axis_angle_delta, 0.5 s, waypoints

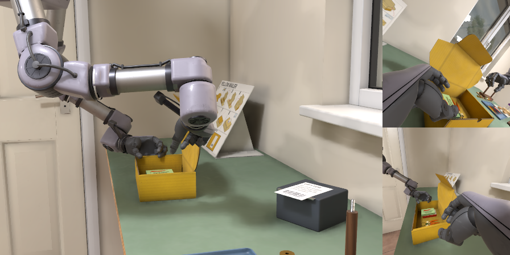R 396 -196 966, -42 45 -79, 43 86 26, 20, tips 15 29 124, 22 65 126, 5 64 125, -11 40 66, -27 37 59. L 300 95 880, 22 -95 -24, -97 -18 -17, 44, tips 19 -17 125, 23 -76 125, 5 -76 125, -11 -40 66, -27 -37 60. Base. Camera 431 -1254 1180, 0 99 -16, 100 0 -1

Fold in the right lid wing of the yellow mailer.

right position: 6.9 0.7 -1.4; rotation: 0.15 0.59 -0.79 28.1; gripper: 4.6; thumb: 0.0 -1.3 0.1; index: 0.1 1.2 0.0; middle: 0.0 1.2 0.0; ring: 0.0 0.0 0.0; little: 0.0 -0.1 0.0
left position: -0.4 -0.1 -1.2; rotation: 0.89 0.27 0.37 0.6; gripper: 5.2; thumb: -1.8 0.7 -0.3; index: 0.0 0.0 0.0; middle: 0.0 -0.1 0.0; ring: 0.0 0.1 0.0; little: 0.0 0.0 0.0
base: 0.0 0.0 0.0
